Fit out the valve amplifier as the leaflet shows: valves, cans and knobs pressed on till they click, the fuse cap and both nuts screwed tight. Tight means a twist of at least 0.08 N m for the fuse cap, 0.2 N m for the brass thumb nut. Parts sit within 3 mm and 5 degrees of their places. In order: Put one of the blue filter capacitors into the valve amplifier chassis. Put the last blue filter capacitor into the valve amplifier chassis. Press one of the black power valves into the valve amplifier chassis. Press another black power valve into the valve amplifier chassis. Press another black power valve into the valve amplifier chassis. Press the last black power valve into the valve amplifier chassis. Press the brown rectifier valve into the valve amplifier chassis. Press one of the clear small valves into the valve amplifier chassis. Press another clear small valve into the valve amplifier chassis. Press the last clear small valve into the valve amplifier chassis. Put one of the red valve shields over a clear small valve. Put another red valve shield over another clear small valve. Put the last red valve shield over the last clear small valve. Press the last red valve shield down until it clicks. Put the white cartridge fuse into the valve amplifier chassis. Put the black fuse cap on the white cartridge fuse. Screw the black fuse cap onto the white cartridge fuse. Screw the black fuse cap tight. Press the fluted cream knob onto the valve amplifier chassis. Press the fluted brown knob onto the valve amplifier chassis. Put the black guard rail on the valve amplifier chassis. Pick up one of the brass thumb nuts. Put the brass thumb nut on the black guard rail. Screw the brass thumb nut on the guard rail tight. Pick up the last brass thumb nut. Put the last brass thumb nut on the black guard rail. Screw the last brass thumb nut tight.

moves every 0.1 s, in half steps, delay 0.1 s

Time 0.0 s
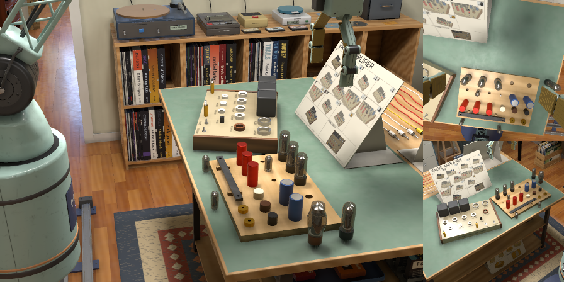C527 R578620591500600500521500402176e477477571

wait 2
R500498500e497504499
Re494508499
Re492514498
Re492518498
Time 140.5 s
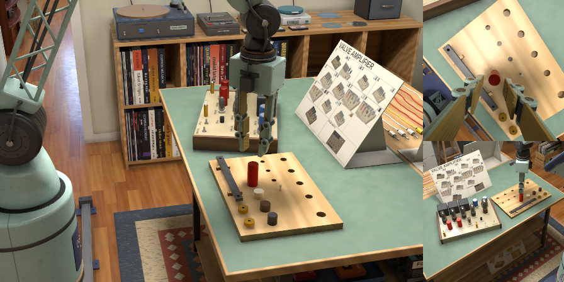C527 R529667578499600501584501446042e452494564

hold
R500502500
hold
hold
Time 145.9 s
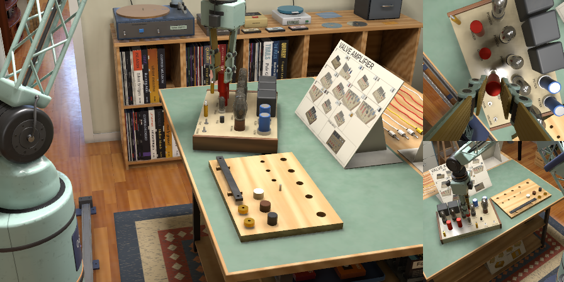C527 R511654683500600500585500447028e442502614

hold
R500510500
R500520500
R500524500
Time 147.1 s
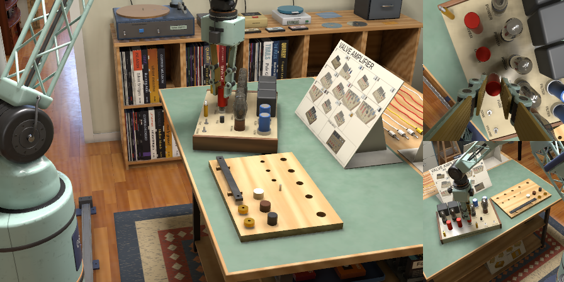C527 R511667683500600500585500447028e447507619

R500522500
R500516500
R499522498
R498530497
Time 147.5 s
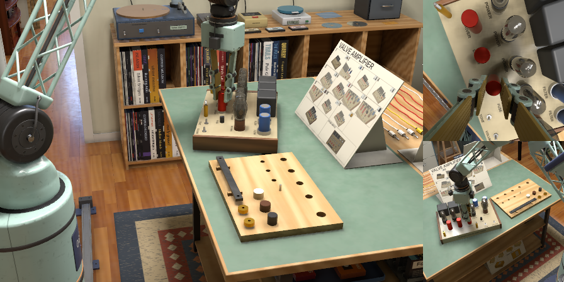C527 R511671683500600500585500447028e449508620

R498534497
R499530498
hold
hold
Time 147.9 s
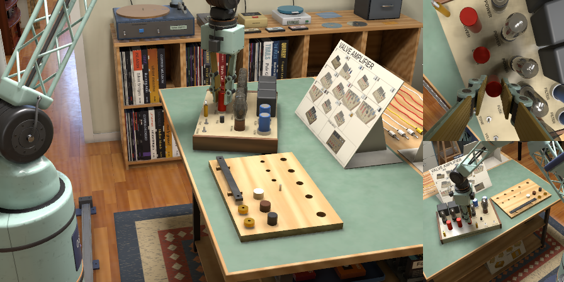C527 R511673683500600501585500447029e450509621

hold
R499506498
R499498498
R499496498
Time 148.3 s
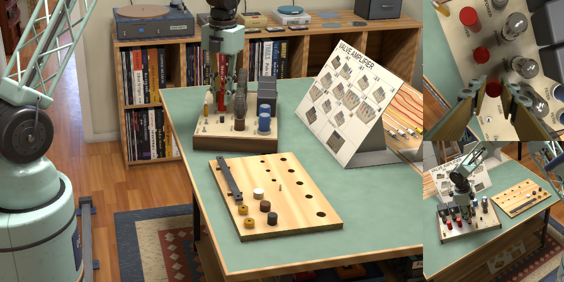C527 R511673683500600500585500447028e449509621

hold
hold
hold
R500490500
R500478500
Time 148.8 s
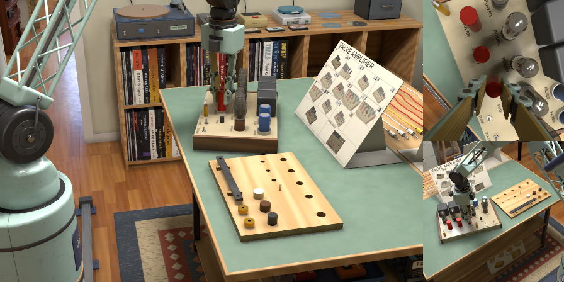C527 R511673683500600500585500447028e449509621

R500456500
R500442500
R500428500
R500428500
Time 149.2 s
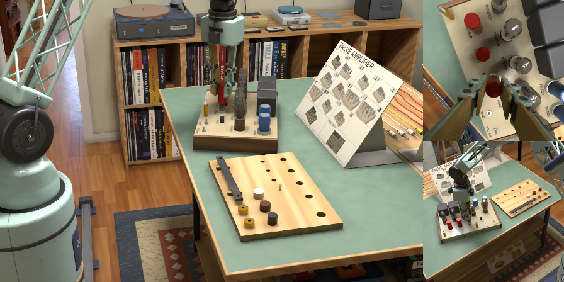C527 R511664683500600500585500447028e446505617

R500444500
R500468500
R501498502
R500512500
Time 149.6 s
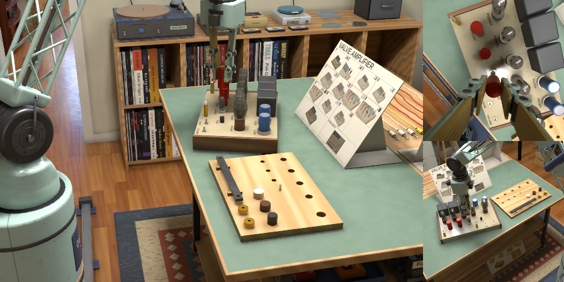C527 R511652683500600500585500447028e442502613

R500512500
hold
R500500500
hold
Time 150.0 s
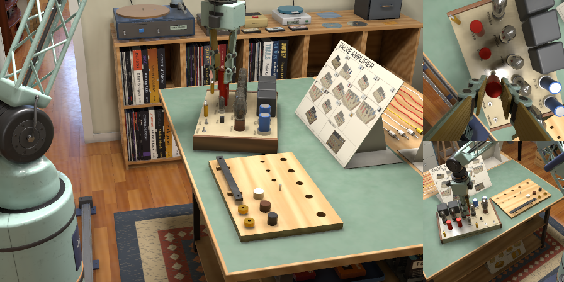C527 R511654683500600500585500447028e442502614

R500504500
R499516498503500498500
R499530498508500494500
R499528498
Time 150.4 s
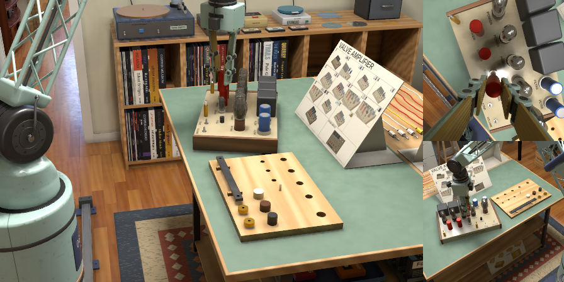C527 R511656683501600501585500447028e443502614

R500518500
R500514500
R500516500
R500516500
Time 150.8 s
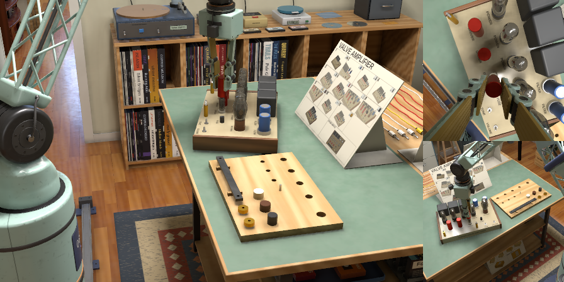C527 R510661683502600504585500447028e443503614

R500518500
R500518500
R500520500
R500520500
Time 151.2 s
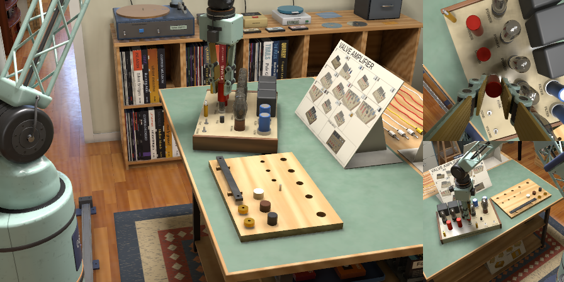C527 R511665683502600504585500447028e445504616

R502520499
R499520498
R499520498
R500520500
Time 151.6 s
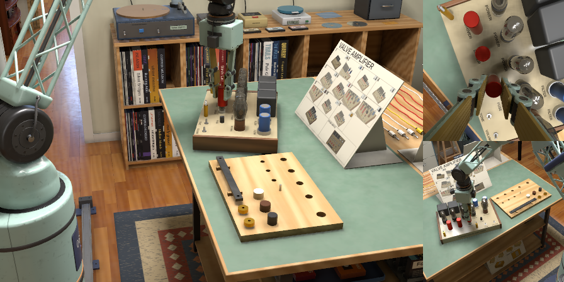C527 R510670683502600504585500447028e447506618

R501518502
R500516500
R500514500
R500514500
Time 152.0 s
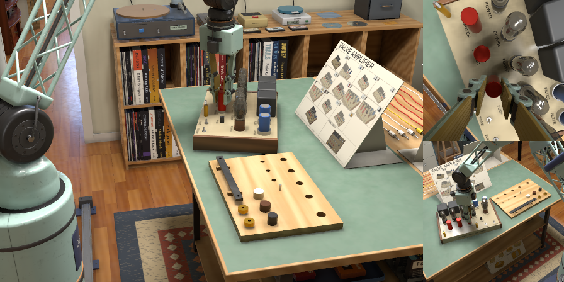C527 R511673683502600504585500447028e448508619

R500512500
R500508500
R500502500500500500510
hold
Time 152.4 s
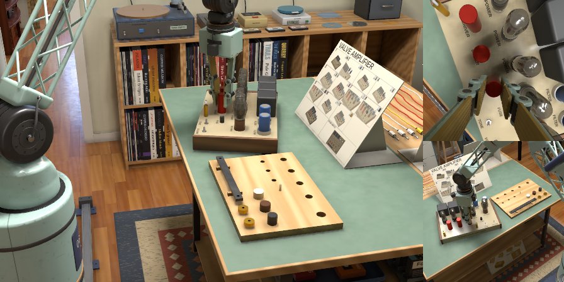C527 R511675683503600504585500447028e449508620

hold
hold
hold
hold
R500470500
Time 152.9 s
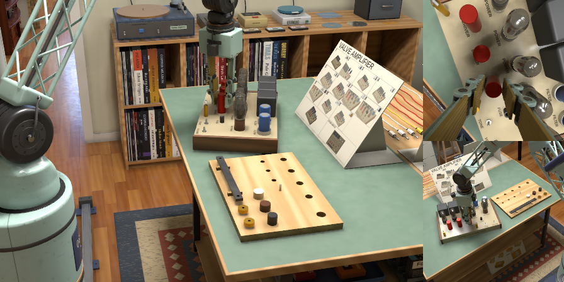C527 R511675683503600504585500447038e449508620

R500440500
R499424498
R501434502498500501504
R501460502495500503500
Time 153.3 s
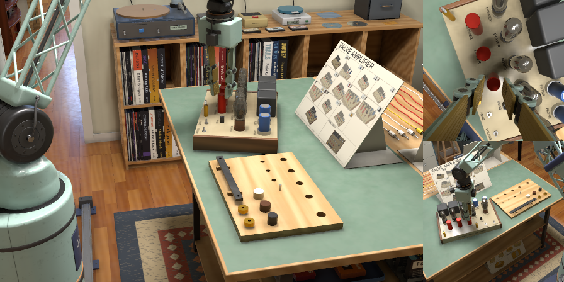C527 R510663683503600504585500447038e443503614

R501486502492500506500
hold
R501502502497500502500
hold
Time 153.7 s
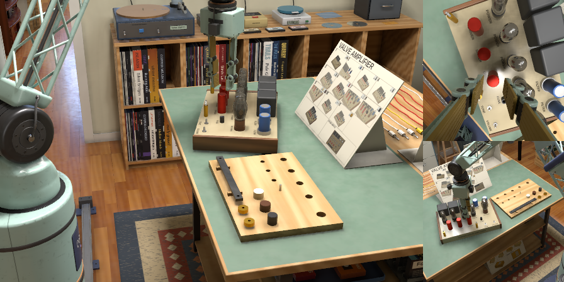C527 R511660683500600500585500447042e444504616

hold
hold
hold
R500510500
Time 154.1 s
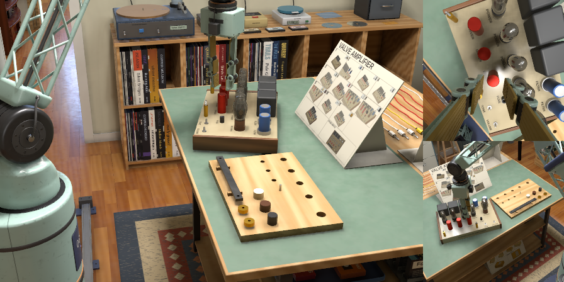C527 R511660683500600500585500447042e444504616

R500522500
R500538500
R498546501
R500542500
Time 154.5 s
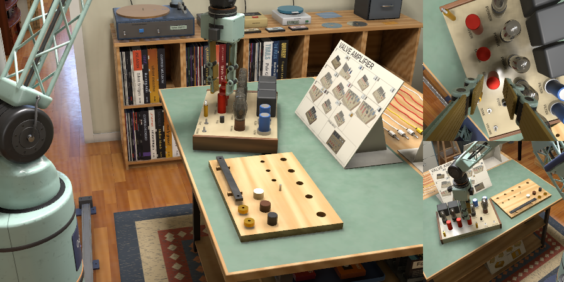C527 R511665683500600500585500447042e446506618

R500532500
R499522498
R500516500
R500508500
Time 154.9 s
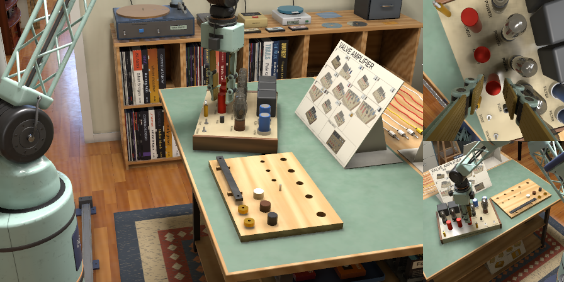C527 R511672683500600500585500447042e449508620

hold
R500500500500500500460
R500500500500500500460
R500502500500500500460
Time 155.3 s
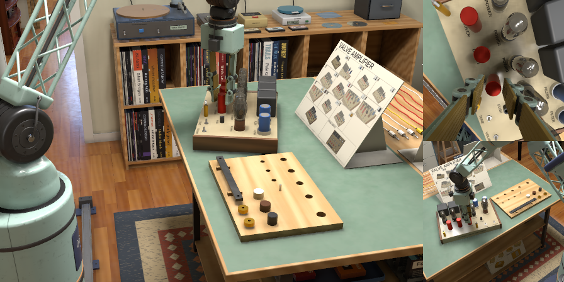C527 R511672683500600500585500447029e449509621

hold
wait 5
R500500500500500500511
hold
hold
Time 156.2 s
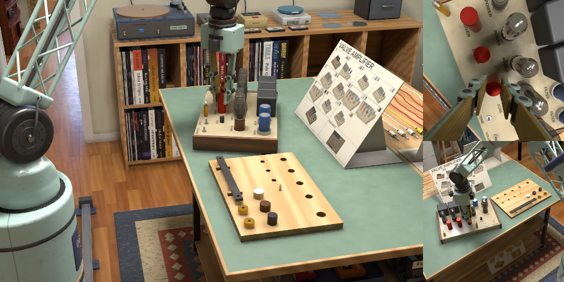C527 R511672683500600500585500447028e449509621

hold
hold
R500494500
R500484500
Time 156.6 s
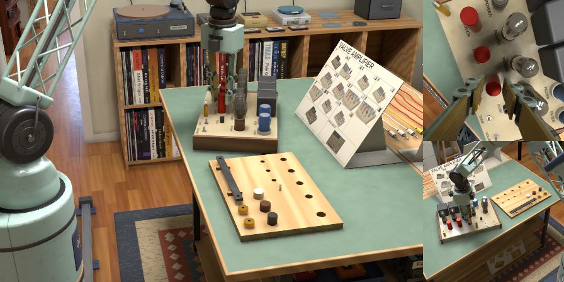C527 R511672683500600500585500447039e449509621

R500470500
R500464500
R500468500
R500478500
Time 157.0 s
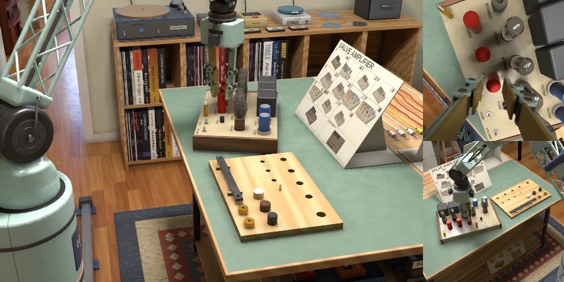C527 R511666683501600500585499447039e446506618

R500490500
hold
hold
R500500500501500502474
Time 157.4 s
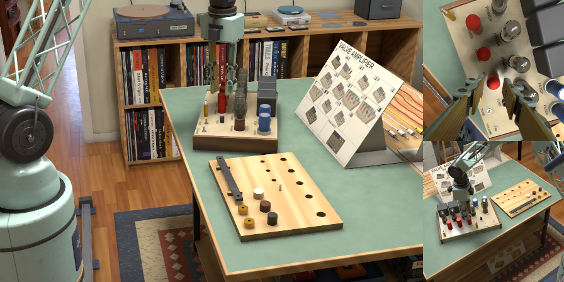C527 R511664683501600500585500447039e446505617

hold
R500500500500500500500
hold
hold
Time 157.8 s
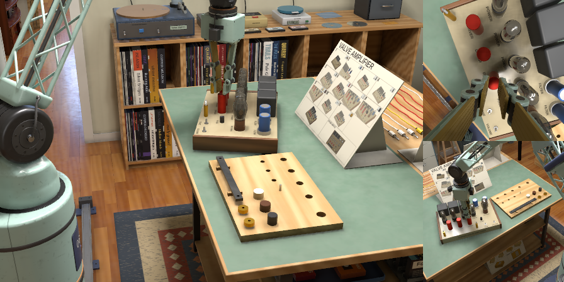C527 R511664683500600500585500447013e446506617

hold
R500502500
R500506500
R500512500
R500516500
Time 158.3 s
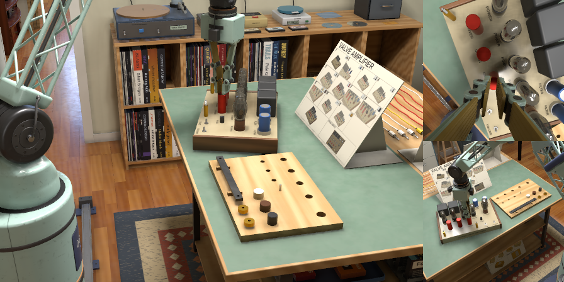C527 R511665683500600500585500447013e446506618

R500518500
R499524498
R499528498
R499528498
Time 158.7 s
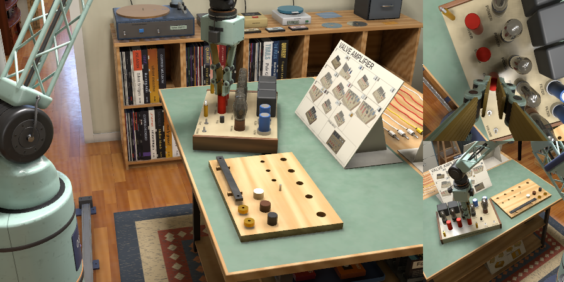C527 R511666683500600500585500447013e447506618

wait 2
R500518500
R500508500
R499498498
R499488498500500500526
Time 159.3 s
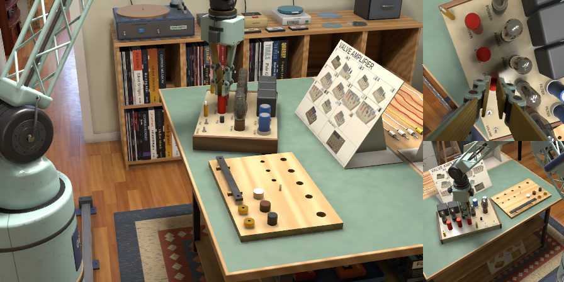C527 R511666683500600500585500447013e447506618

R500488500
hold
R500500500
hold
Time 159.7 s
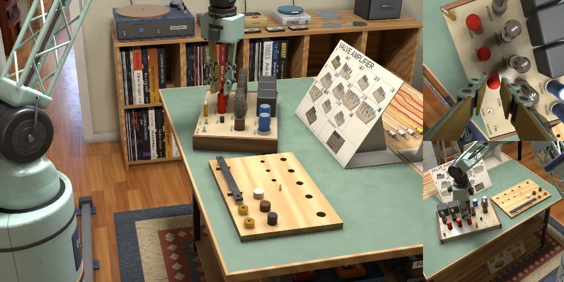C527 R511664683500600500585500447040e446506617

hold
R501502502
R500510500
R500520500
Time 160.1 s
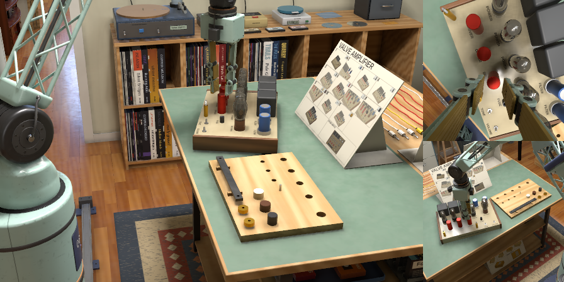C527 R511664683500600500585500447039e446506617

R500526500
R500524500
hold
R500504500
